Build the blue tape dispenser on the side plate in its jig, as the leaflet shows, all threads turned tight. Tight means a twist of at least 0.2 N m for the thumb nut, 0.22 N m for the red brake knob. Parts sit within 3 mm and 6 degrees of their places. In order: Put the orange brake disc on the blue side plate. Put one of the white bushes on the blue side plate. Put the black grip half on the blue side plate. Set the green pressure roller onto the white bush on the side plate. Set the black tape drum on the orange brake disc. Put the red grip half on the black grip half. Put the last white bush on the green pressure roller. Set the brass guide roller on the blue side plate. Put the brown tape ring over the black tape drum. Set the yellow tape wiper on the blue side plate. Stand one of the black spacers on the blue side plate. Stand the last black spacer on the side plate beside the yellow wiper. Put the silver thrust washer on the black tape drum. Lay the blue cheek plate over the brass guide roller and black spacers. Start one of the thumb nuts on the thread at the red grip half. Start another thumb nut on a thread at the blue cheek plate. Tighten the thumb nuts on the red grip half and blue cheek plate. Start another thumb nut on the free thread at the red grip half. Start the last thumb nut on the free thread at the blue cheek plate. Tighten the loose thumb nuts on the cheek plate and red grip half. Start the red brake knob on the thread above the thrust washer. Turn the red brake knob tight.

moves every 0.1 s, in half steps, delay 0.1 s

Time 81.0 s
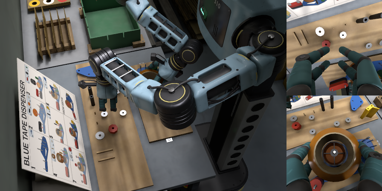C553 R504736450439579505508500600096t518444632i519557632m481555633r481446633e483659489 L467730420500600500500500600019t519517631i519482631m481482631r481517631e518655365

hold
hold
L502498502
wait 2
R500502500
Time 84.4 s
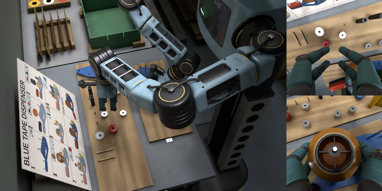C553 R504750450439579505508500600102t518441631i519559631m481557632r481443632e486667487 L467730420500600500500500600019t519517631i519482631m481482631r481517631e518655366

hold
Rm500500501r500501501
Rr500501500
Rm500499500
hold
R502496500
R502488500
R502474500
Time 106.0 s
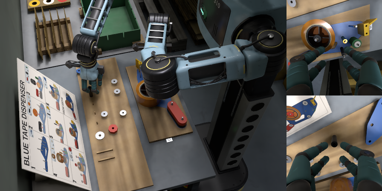C553 R448745452501600500517500599025t519479631i519521631m481520631r481480631e479659515 L510730463500600500500500600040t519528631i519472631m481472631r481528631e510656388

hold
R502502498
hold
hold
hold
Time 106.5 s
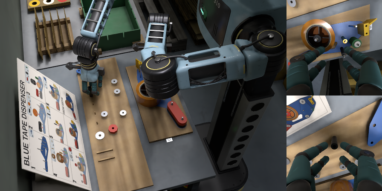C553 R448747452501600500517500599025t519479631i519521631m481520631r481480631e479660514 L510730463500600500500500600040t519528631i519472631m481472631r481528631e510656388

Rt500505500i500494500m500495500r500505500
hold
R502498500t500505500i500494500m500495500r500505500
Rt500505500i500494500m500495500r500505500
Rt500505500i500494500m500495500r500505500
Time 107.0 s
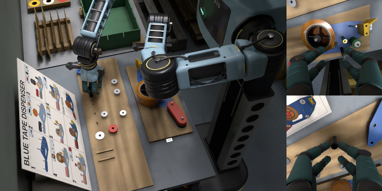C553 R448747452500600500517500599014t519485631i519515631m481516631r481485631e479660514 L510730463500600500500500600040t519528631i519472631m481472631r481528631e510656388

Rt500505500i500494500m500495500r500505500
Rt500500499i500499500m500495500r500505500
R504500501i500500499m500495500r500505500
Rm500495500r500505500
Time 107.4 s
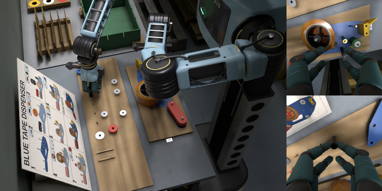C553 R448747452500600500517500599011t519486631i519514632m481510631r481490631e479660514 L510730463500600500500500600040t519528631i519472631m481472631r481528631e510656388

Rt500502499i500495498m500499499r500501499
Rt500507498i500488496m500493496r500507496
Rt500511496i500481492m500486492r500514492
Rt500514494i500479490m500483490r500517490
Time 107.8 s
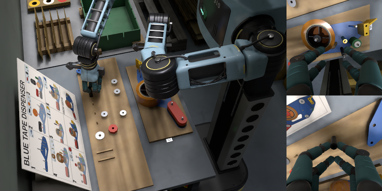C553 R448747452500600500517500599009t519486631i519512631m481506630r481494630e479660515 L510730463500600500500500600040t519528631i519472631m481472631r481528631e510656388

Rm500484491r500516491
Rt500513495
hold
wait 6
L492500487500518500500
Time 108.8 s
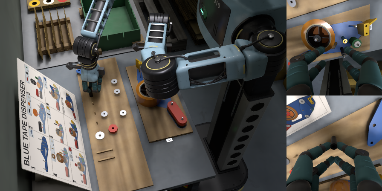C553 R448747452500600500517500599008t519487631i519512631m481505629r481495629e479660515 L510730463500600500500500600040t519528631i519472631m481472631r481528631e510656388

L478504472500536500500
L459508451500554500500
L446510433500562500500
L431514414500568500500
